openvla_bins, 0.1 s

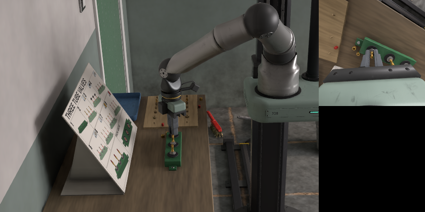R 47 84 1821, 6 91 42, 46 35 -82, 12. Base. Camera 893, -6 -90 -42

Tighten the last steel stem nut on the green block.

128 128 128 128 128 128 19 128 128 128
